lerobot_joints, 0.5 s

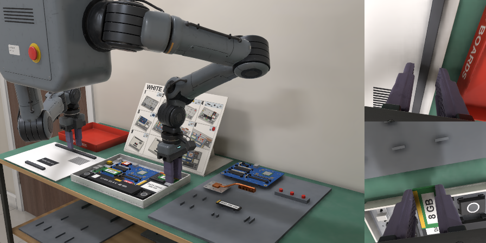R joints 74 33 -117 117 -63 -28 79, 298 -146 72, 0 0 -100, -100 -3 0, 29. L joints -1 -7 41 102 -30 -98 -101, 345 433 43, 0 0 -100, 100 1 0, 31. Torso joints 532. Base. Camera -691 -1025 671, 73 62 -30, 64 -77 -2
{"right_j1.pos": 74.0, "right_j2.pos": 32.8, "right_j3.pos": -117.0, "right_j4.pos": 116.9, "right_j5.pos": -62.8, "right_j6.pos": -27.9, "right_j7.pos": 79.1, "right_grip.pos": 31, "left_j1.pos": -1.1, "left_j2.pos": -6.6, "left_j3.pos": 41.5, "left_j4.pos": 102.4, "left_j5.pos": -30.3, "left_j6.pos": -98.4, "left_j7.pos": -101.4, "left_grip.pos": 33, "t1.pos": 532.1, "forward.pos": 0.0, "left.pos": 0.0, "turn_left.pos": 0.0}

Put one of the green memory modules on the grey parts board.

{"right_j1.pos": 75.0, "right_j2.pos": 47.3, "right_j3.pos": -120.1, "right_j4.pos": 112.8, "right_j5.pos": -54.3, "right_j6.pos": -24.4, "right_j7.pos": 59.3, "right_grip.pos": 0, "left_j1.pos": -1.0, "left_j2.pos": -6.6, "left_j3.pos": 41.5, "left_j4.pos": 102.6, "left_j5.pos": -30.3, "left_j6.pos": -98.6, "left_j7.pos": -101.4, "left_grip.pos": 33, "t1.pos": 531.0, "forward.pos": 0.0, "left.pos": 0.1, "turn_left.pos": 0.0}
